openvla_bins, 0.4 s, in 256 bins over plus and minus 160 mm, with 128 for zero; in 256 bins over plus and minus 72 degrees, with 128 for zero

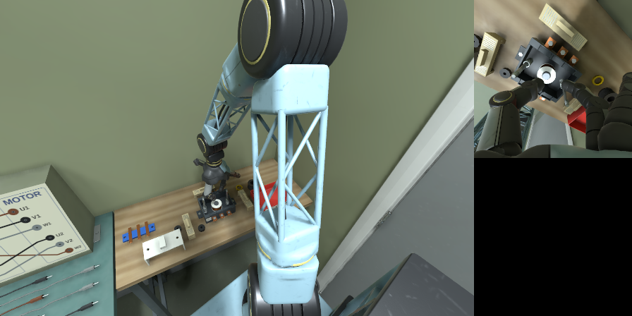R -87 149 890, 0 75 66, 54 -56 63, 32, tips 0 -29 176, 30 124 157, 0 27 178, -30 124 157. Camera 1647, 0 -75 -66

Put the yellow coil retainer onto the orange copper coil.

172 96 177 128 130 130 38 128 128 127 128 128 129 128 125 127 128 127 128
